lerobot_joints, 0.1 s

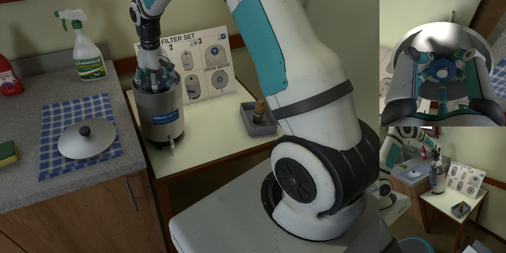R joints 1 39 89 0 53 -43, 657 -15 228, 0 -1 -100, 74 67 0, 50, tips 0 -34 145, 31 -10 146, 19 26 145, -19 26 145, -32 -10 146. Torso joints 715. Base. Camera -35 282 741, 62 -38 -69, -55 -84 -4
{"j1.pos": 1.4, "j2.pos": 38.6, "j3.pos": 88.5, "j4.pos": -0.3, "j5.pos": 52.9, "j6.pos": -43.2, "grip.pos": 32, "thumb_x.pos": 0.0, "thumb_y.pos": -33.5, "thumb_z.pos": 145.4, "index_x.pos": 31.2, "index_y.pos": -10.1, "index_z.pos": 145.5, "middle_x.pos": 19.0, "middle_y.pos": 26.2, "middle_z.pos": 144.9, "ring_x.pos": -19.5, "ring_y.pos": 26.4, "ring_z.pos": 145.1, "little_x.pos": -32.0, "little_y.pos": -10.1, "little_z.pos": 145.7, "t1.pos": 714.6, "forward.pos": 0.0, "left.pos": 0.0, "turn_left.pos": 0.0}

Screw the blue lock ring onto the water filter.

{"j1.pos": 1.6, "j2.pos": 39.0, "j3.pos": 88.3, "j4.pos": 0.3, "j5.pos": 52.9, "j6.pos": -16.8, "grip.pos": 22, "thumb_x.pos": 0.0, "thumb_y.pos": -2.9, "thumb_z.pos": 127.8, "index_x.pos": -9.8, "index_y.pos": 2.8, "index_z.pos": 118.0, "middle_x.pos": -4.8, "middle_y.pos": -6.6, "middle_z.pos": 119.2, "ring_x.pos": 3.6, "ring_y.pos": -6.9, "ring_z.pos": 119.9, "little_x.pos": 9.9, "little_y.pos": 1.4, "little_z.pos": 117.9, "t1.pos": 714.3, "forward.pos": -0.2, "left.pos": 0.0, "turn_left.pos": 0.0}
